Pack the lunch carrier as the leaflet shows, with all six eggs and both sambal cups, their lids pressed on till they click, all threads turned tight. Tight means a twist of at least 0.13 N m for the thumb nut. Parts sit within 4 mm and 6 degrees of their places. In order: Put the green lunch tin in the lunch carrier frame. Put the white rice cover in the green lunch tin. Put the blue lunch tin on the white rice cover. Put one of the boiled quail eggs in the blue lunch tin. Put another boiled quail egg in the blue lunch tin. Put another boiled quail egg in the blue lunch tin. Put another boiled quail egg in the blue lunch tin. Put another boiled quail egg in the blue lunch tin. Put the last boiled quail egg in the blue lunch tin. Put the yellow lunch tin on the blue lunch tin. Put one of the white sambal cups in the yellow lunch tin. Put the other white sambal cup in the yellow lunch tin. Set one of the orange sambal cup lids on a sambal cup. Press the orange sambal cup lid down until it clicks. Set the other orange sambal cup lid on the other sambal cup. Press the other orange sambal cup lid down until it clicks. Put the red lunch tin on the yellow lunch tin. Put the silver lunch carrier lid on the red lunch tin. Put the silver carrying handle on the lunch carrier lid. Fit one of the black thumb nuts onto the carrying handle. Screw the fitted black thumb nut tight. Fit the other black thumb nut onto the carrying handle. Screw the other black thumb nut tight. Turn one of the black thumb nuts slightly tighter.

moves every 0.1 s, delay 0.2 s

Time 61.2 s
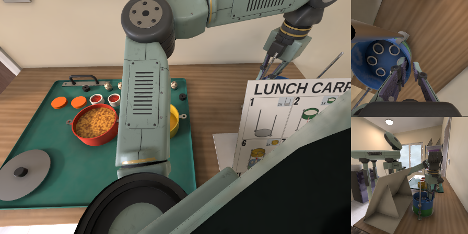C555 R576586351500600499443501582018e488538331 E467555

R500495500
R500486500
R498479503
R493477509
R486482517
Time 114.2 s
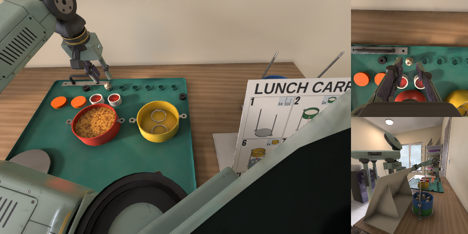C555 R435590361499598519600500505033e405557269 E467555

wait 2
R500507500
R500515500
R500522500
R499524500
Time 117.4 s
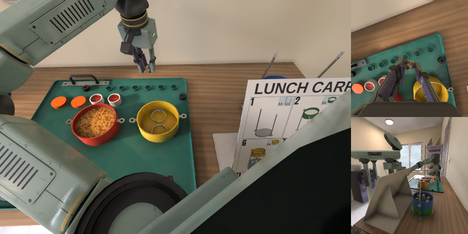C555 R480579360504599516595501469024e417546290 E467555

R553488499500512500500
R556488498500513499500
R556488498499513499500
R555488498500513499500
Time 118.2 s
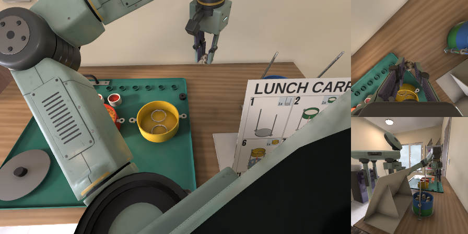C555 R524569359509599512579500438024e444537315 E467555

R555493492501513499500
R554494489501513499500
R554496486501513499500
R553500483501513498500
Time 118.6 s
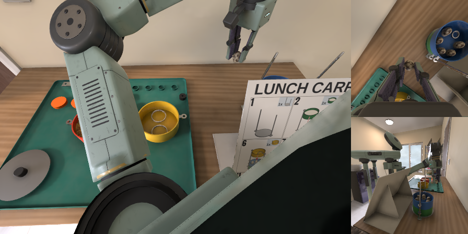C555 R548566356512599510566500425024e463538325 E467555

R551503480501513498500
R550507476501512499500
R548510475501512499500
R542517477501511498500
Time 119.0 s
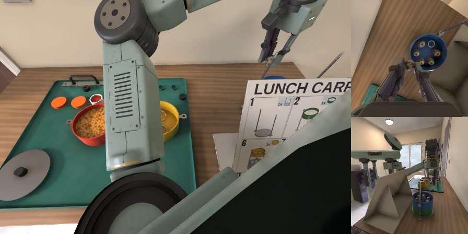C555 R573565349515599508548500412024e480537329 E467555

R534522481500509498500
R520521488500505499500
R509516495
R501509499500501499500
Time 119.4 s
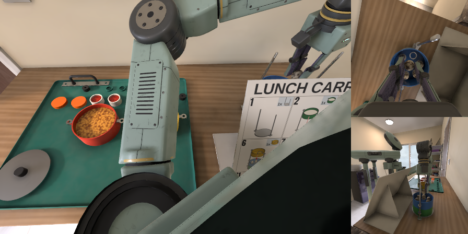C555 R591572339517598506534500406024e494539331 E467555

hold
hold
hold
hold
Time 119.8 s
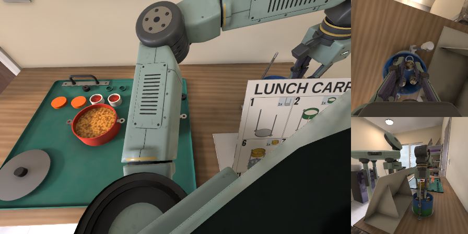C555 R593576338518598506532500405024e495542332 E467555

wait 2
R500509500
R501519500
R501525501500499500500
R501524501
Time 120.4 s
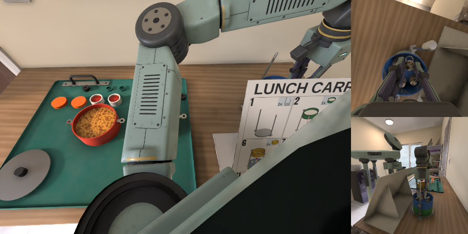C555 R593577338518598506532500405024e495542333 E467555

R501518500
R501511499
R501505500
R500502500
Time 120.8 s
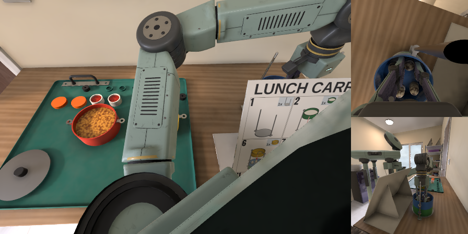C555 R593587338518598506533500405024e494546334 E467555

hold
hold
hold
R500500500500500500503
hold
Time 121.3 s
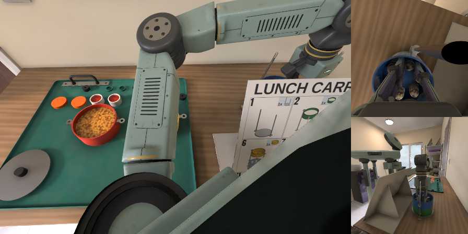C555 R594588338518598506532500405024e494547334 E467555

R500495500
R500485500
R500474499
R500465497
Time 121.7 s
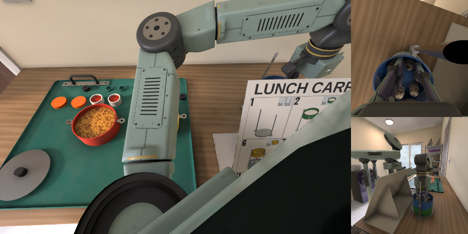C555 R593588338518598506533500405027e494547334 E467555

R500465489500499501500
R501472476499498502500e511490495
R501479469499497502495e511497498
R499484469499497501500e508496498
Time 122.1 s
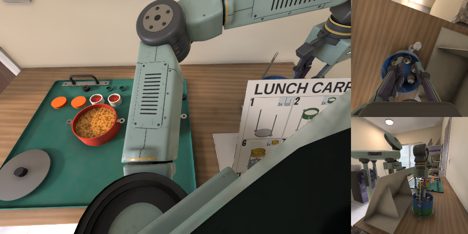C555 R593575336518598506533500406027e496541332 E467555

R491491477499497501500
R479499488499497502500
R466505496498496502500
R454509499498496502500
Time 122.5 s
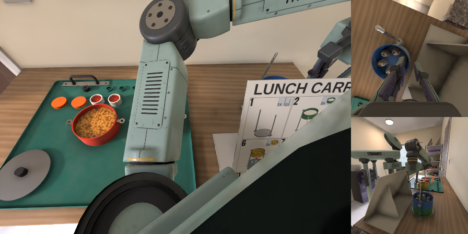C555 R591568324516599506538499407022e498539331 E467555

R448511500498496502500
R446512500498495502500
R446512500498495503500
R446512500498495503500
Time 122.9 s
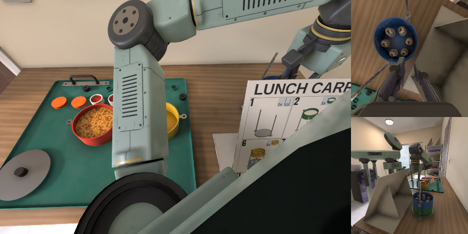C555 R572572323513599505543498410022e482541332 E467555

R447512500498496503500
R445513500498495503500e450513485
R446512500498495503500e447501475
R445512500499495503500e447501471
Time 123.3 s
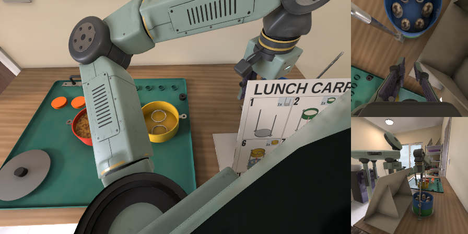C555 R549577323510599503549498413022e461547329 E467555

R446511499499496503500e452509472
R447512500498496503500e454507467
R447512501498495503500e455503461
R450511500499495503500e460507463
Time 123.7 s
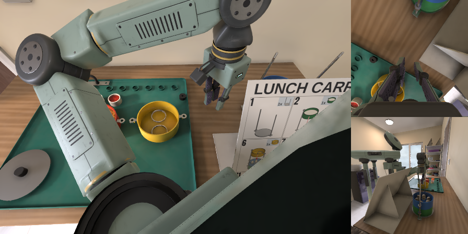C555 R526581322507600502555498417022e440549318 E467555

R457509495499496502500
R468506489499497502500e477505472
R476503481499497503500e479490467
R480501471499496503500e483486466
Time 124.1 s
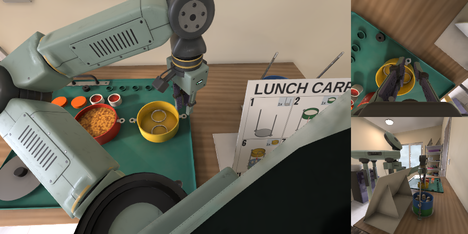C555 R507586321504600501561498421022e422553303 E467555

R483500469499496502500e485492470
R488500477499497501500e490500481
R493500488
hold
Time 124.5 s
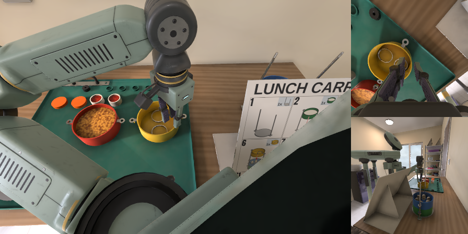C555 R499586311501600501564500424022e414550289 E467555

hold
R500500500
R500500499500500501500
hold
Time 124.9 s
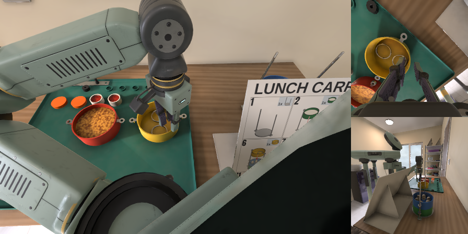C555 R497586308501600500565500424022e413551287 E467555

hold
hold
R500507500
R500515500
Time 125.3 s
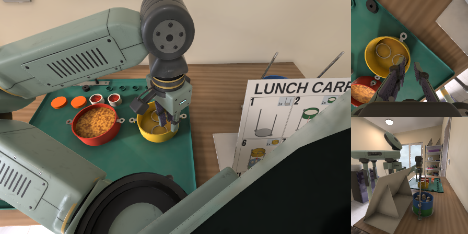C555 R497586308500600500565500424022e413550287 E467555

R499521500500501499500
R499523500
R499518500
R500511500
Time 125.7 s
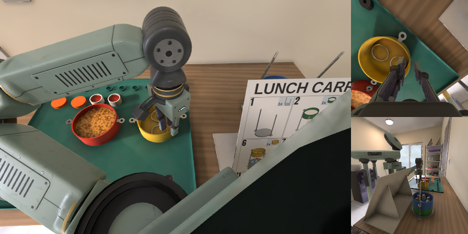C555 R497592308500600500565500424022e412554287 E467555

R500505500
R500502500
hold
R500500500500500500478
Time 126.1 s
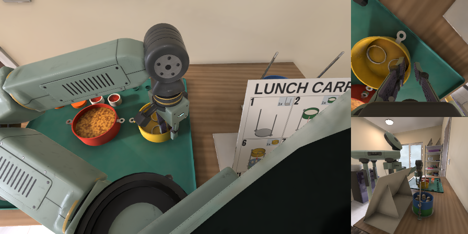C555 R497597308501600500565500424022e411557287 E467555

hold
hold
hold
hold
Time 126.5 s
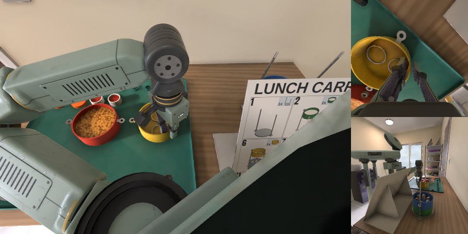C555 R497597308501600500565500424016e411557287 E467555

hold
hold
hold
hold
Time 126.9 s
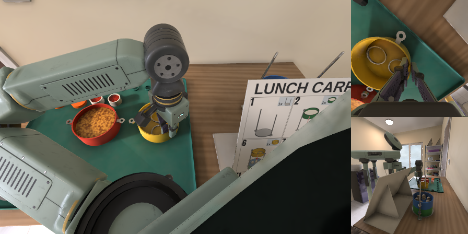C555 R497597308501600500565500424007e411557287 E467555

hold
R500490500e502492499
R500479500e504486499
R500471500e505484500
R503468502e507482503
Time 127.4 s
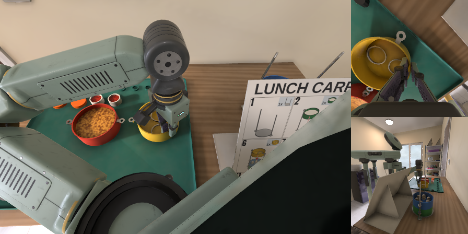C555 R497596308501600500565500424006e412556286 E467555

R512469511e514477513
R522471521500501501500e523473524
R531475529e530472531
R536477533501501500500e534474532
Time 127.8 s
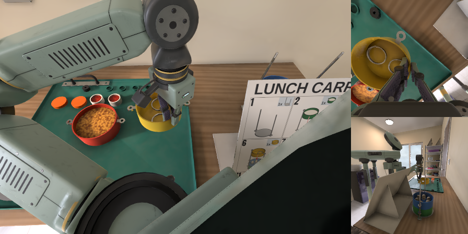C555 R500582311501600500565499424006e415549289 E467555

R538479534501501499500e536478531
R540479535e539479529
R542480534501501500500e543489535
R544481530501502500500e546497537
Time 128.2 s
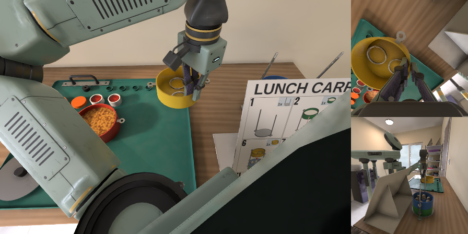C555 R513573323500600499563499423006e429537302 E467555

R546483526
R547483524501501500500
R550482521502501500500e552493523
R550484519502501500500e553501523
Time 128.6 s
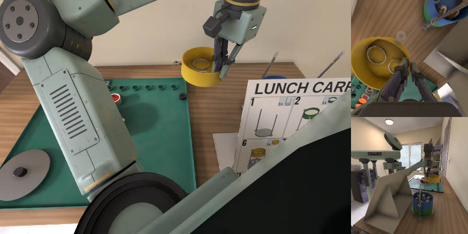C555 R531565335500600499562499421006e448533316 E467555

R552485517501502499500
R552486515
R554485513501501500500
R553485511501501500500
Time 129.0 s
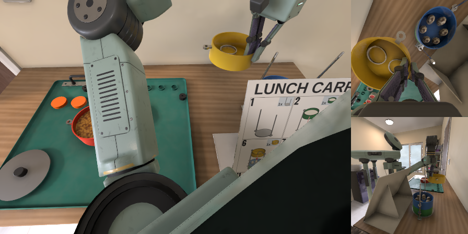C555 R553558344500600499560499420006e471531325 E467555

R550487509
R544489508501501499500
R531493506
R520496504501501500500
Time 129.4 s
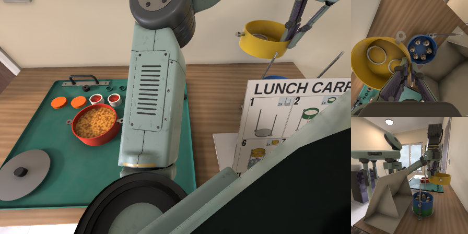C555 R577551349500600499559499419006e497528325 E467555

R509498502
R503499501
hold
R500500500
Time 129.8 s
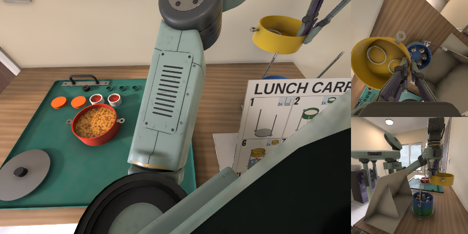C555 R585549350500600500558500419006e508528323 E467555

hold
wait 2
R503500492
R506500482
R511499468
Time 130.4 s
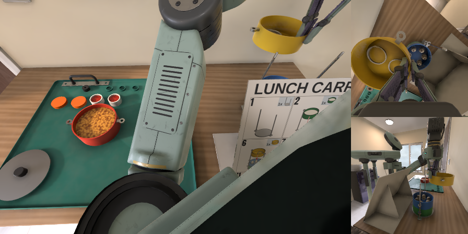C555 R585549350500600500558500419006e508528323 E467555

R514499458500501500500
R514500458
R513500462500501500500
R509499473
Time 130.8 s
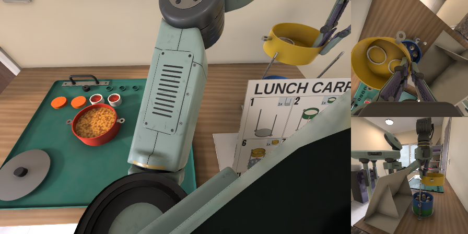C555 R590549336500600500557500418006e509527323 E467555

R506499483
R503500493
R501500498
hold
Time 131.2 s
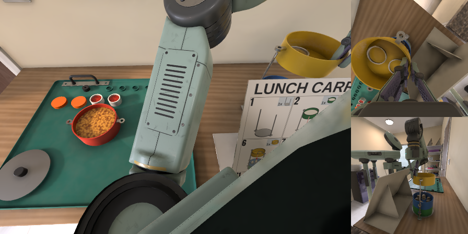C555 R593549326500600500557500418006e511525321 E467555

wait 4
R500501500
R499503500
R499505500500501500500
R499506500
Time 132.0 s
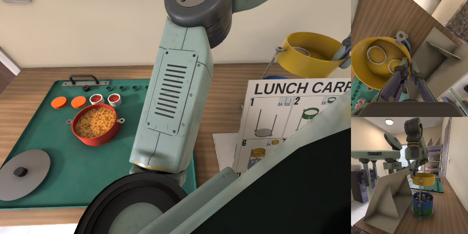C555 R593550325500600500557500418006e511525321 E467555

R499506500
R500505500e497499500
R500505499
R500505499
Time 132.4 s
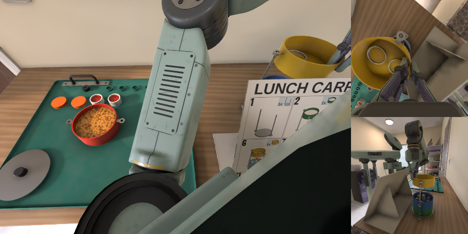C555 R593552325500600500556500417006e510527322 E467555

R500505500
R500505500
R500503500
R500501500
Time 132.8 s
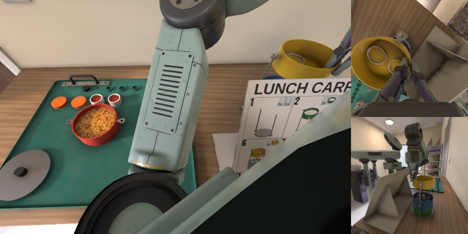C555 R593554325500600500556500417006e509527323 E467555

hold
hold
R500509500
R500520500501500500500
R500531500
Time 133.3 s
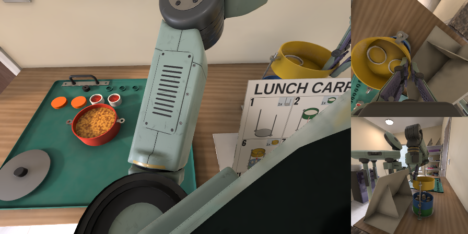C555 R593555325500600500556500417006e509527323 E467555

R500535500
R500529500
R500520501
R500512500
